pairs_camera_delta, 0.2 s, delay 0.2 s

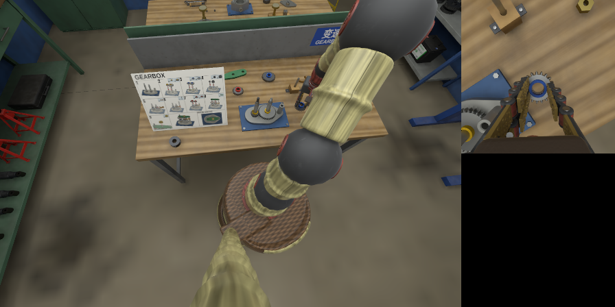R 386 -271 903, 8 20 98, 91 38 -15, 30. Camera 842, 0 -36 -93

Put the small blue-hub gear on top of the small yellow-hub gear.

position x=-73 y=-14 z=-63 rotation rx=+0.0 ry=-3.9 rz=-9.4 grip=-30
